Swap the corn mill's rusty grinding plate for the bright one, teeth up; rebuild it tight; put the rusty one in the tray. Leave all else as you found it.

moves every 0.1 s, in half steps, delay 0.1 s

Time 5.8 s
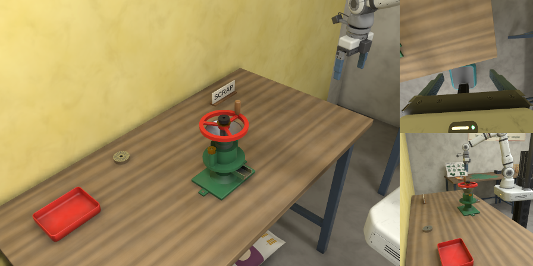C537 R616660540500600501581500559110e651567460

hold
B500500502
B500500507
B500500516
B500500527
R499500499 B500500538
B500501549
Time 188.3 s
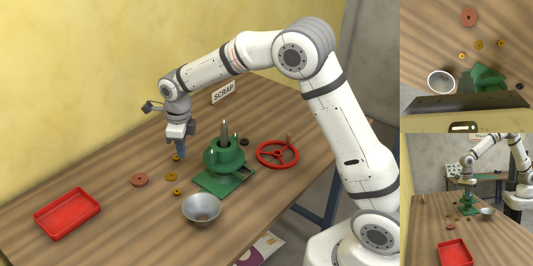C537 R481687471500600500518500598004e545583424

R480570488500558500538
R480576488500568500500
R483572491500564500500
R487558493500546500500
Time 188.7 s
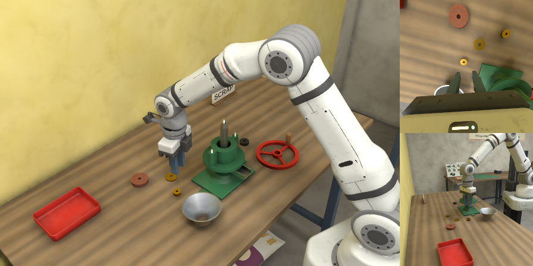C537 R477701469500600500554500584037e538589427

R494544494500524500500
R497524497501510501500
hold
hold
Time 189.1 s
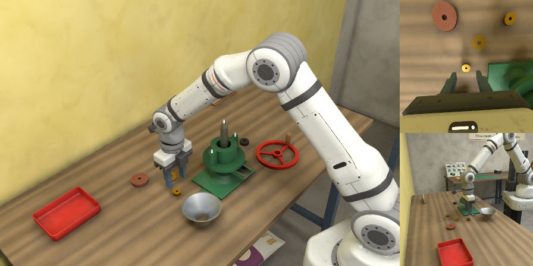C537 R475709468500600500568500574046e535591428

hold
R500512500
R500526500
R500542500499498499500
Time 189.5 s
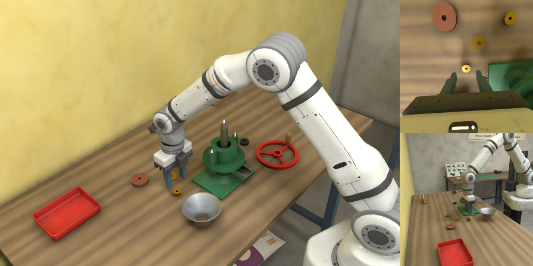C537 R475710468500600500568500574046e535592429

R500548500
R500542500
R501530499
R500514500
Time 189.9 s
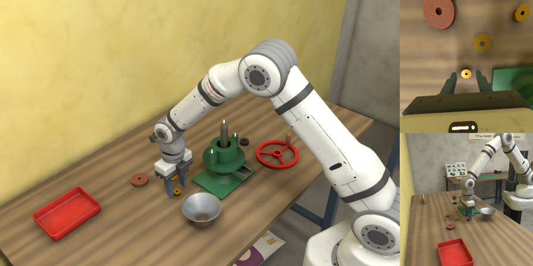C537 R475718468500600499567500574046e531596431

hold
hold
R500500500500500500460
R500500500500500500460
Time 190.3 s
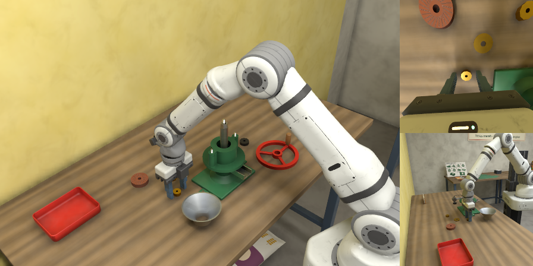C537 R475720468500600500567500574046e531597431

R500500500500500500460
R500498500500500500460
hold
hold
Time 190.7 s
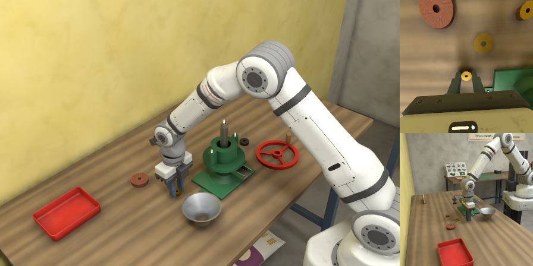C537 R475720468500600500567500574024e531597431

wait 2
R500484500
R501464501
R504434501500494500500
R506410503500484500500
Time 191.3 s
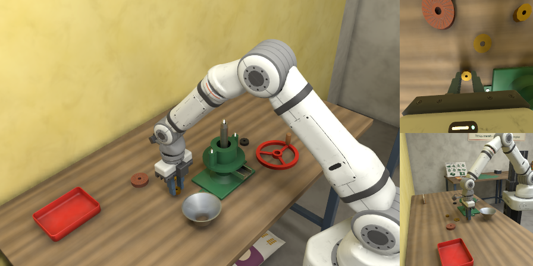C537 R475715468500600500567500574024e534593430

R514390509500460500500
R522380515500436500500
R531384520500416500500
R535394522499406501500
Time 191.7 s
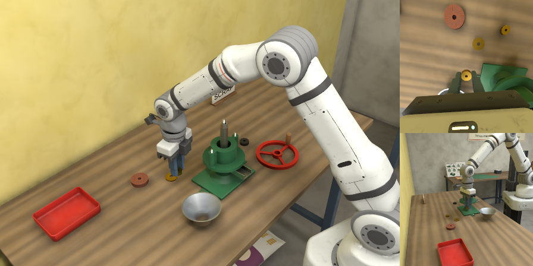C537 R479693470500600500539500592024e544583425

R541406525499400501500
R546412528500398500500
R552418531500400500500
R555422534499402499500
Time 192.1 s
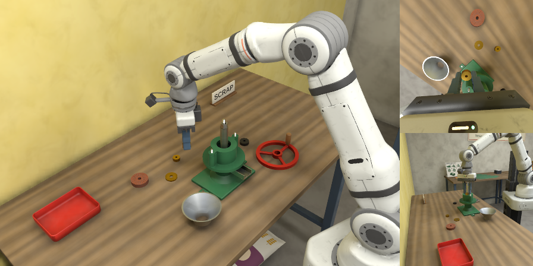C537 R487674475500600500471500596024e555577422

R560430537499402499500
R563438539500404500500
R569450542499406501500
R573464544500406500500
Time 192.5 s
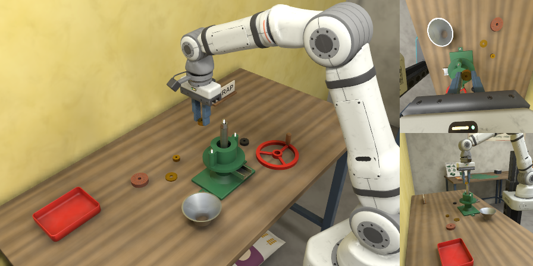C537 R500660483500600500418500557024e563573421

R574484545500410500500
R573506544500414500500
R563536539500424500500
R552560531500434500500
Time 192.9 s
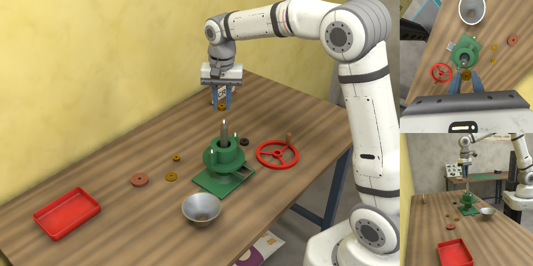C537 R515658492500600500400500498024e569572422

R536578520500450500500
R521580513500464500500
R510570507500480500500
R503554503501490501500
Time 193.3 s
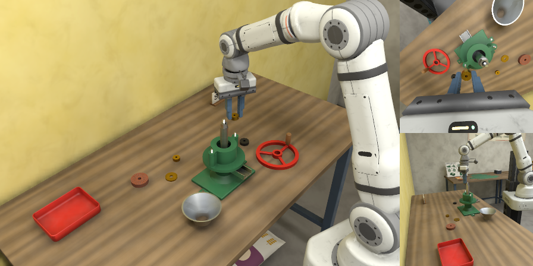C537 R521673496500600500406500466024e568575428

R501536499
R500522500
R500512500
hold
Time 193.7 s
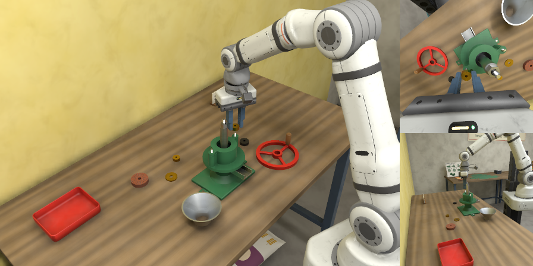C537 R521680496500600500407500464024e566576429

hold
hold
R501500499
R500504497
R500510497
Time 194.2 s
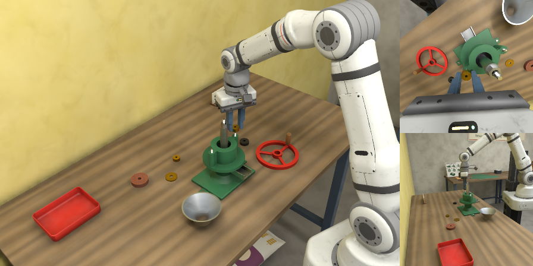C537 R522681496500600500407500464024e567576429

R500516500
R500518500
R500516500
hold
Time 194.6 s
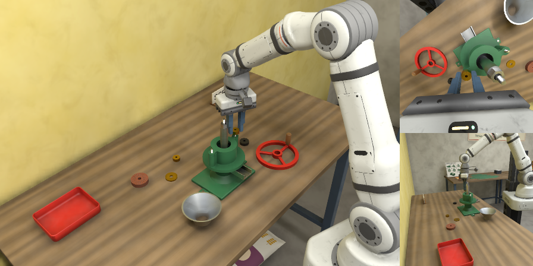C537 R522684496500600500407500464024e566577431

hold
hold
R500500500500546500500
R500500500501592499500
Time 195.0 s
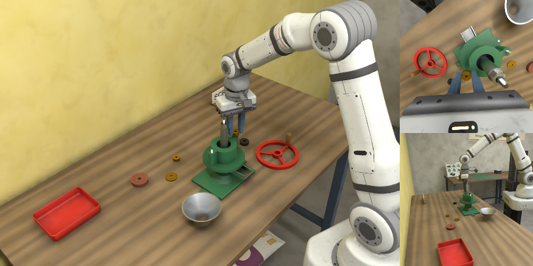C537 R522684496500600500406500466024e566577431

R500500500501618499500
R500500500500618497500
R500500500500618497500
R500500500500618497500
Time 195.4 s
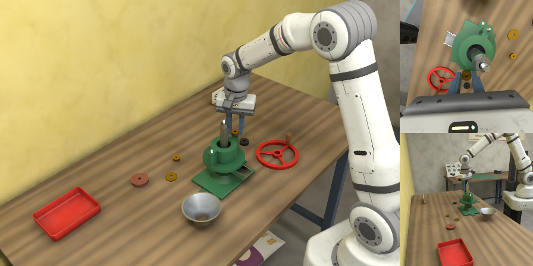C537 R522685496500600500410500544024e565577431

R500500500501618499500
R500500500501618499500
R500500500500620497500
R500500500500620497500
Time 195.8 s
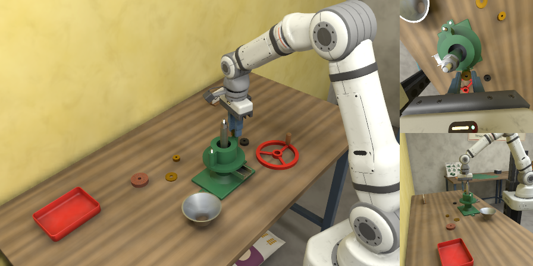C537 R521685496500600500471500596024e565577431

R500500500501618499500
R500500500501618499500
R500500500500620500500
R500500500501620499500
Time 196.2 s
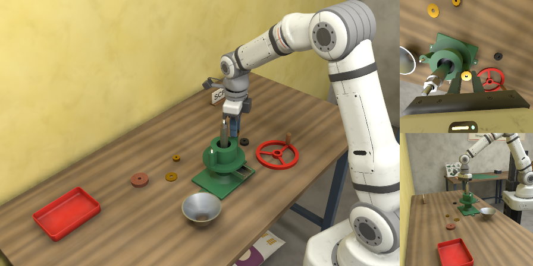C537 R521685496501600500551500586024e565577431

R500500500501618499500
R500500500501618499500
R500500500501620499500
R500500500501620499500
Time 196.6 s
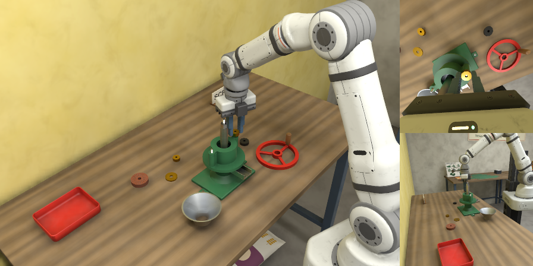C537 R522685496500600500598500520024e565577431

R500500500501618499500
R500500500501618499500
R500500500500618497500
R500500500500620497500
